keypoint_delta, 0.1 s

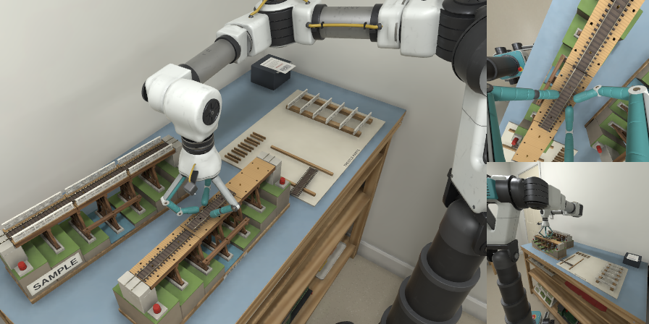R -82 680 597, 0 100 0, -80 0 60, 25, tips 0 -24 167, 13 11 165, -13 11 165. Base. Camera 817, 0 66 75, 100 0 0

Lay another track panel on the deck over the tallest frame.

R500506500490501511513500493t500509496i498496499m501496499 B500500500
